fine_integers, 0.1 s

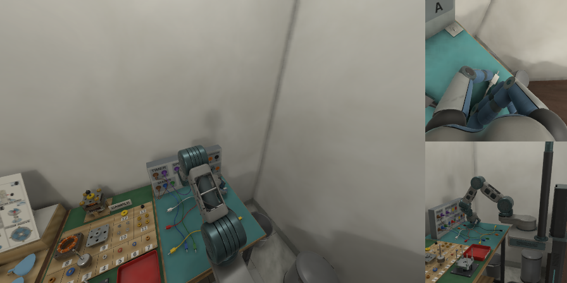R 581 -207 21, 1 -71 -71, -100 -2 0, 21, tips 0 -22 158, -23 0 94, 0 18 157, 17 0 122. Base. Camera 23 126 761, 78 -35 -51, -41 -91 0
58124,-20735,2131,17753,-17459,7316,2124,0,-2235,15765,-2282,0,9381,0,1789,15711,1719,0,12207,0,0,0

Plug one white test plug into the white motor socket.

58116,-20753,1819,17784,-17467,7320,2098,0,-2222,15731,-2372,0,9852,0,1856,15743,2423,0,10823,20,0,-4
